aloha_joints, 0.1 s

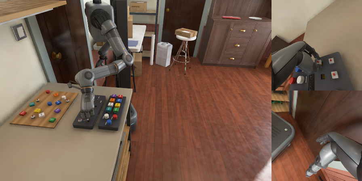R joints -59 14 0 97 45 -22 -40, 28 -368 568, -25 1 -97, 97 0 -25, 96, tips 17 -13 122, 29 106 123, 6 107 125, -18 107 121. L joints -25 29 30 105 6 -75 59, 284 678 855, 1 1 -100, -17 -99 -1, 3, tips 16 -32 123, 25 -59 124, 6 -44 64, -13 -42 57. Torso joints 690. Base. Camera 271 1337 1468, -30 -76 -58, -93 36 1
[-0.430, 0.512, 0.528, 1.836, 0.112, -1.307, 1.025, 0.03, 0.016, -0.032, 0.123, 0.025, -0.059, 0.124, 0.006, -0.044, 0.064, -0.013, -0.042, 0.057, -1.025, 0.237, -0.001, 1.700, 0.792, -0.388, -0.696, 1.00, 0.017, -0.013, 0.122, 0.029, 0.106, 0.123, 0.006, 0.107, 0.125, -0.018, 0.107, 0.121, 0.690, 0.000, 0.000, 0.000]

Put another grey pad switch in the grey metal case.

[-0.425, 0.505, 0.521, 1.822, 0.098, -1.298, 1.035, 0.00, 0.018, -0.042, 0.120, 0.024, -0.049, 0.121, 0.006, -0.044, 0.063, -0.013, -0.042, 0.056, -1.025, 0.237, -0.001, 1.700, 0.792, -0.388, -0.696, 1.00, 0.017, -0.013, 0.122, 0.029, 0.106, 0.124, 0.006, 0.107, 0.125, -0.018, 0.107, 0.121, 0.690, 0.000, 0.000, 0.000]
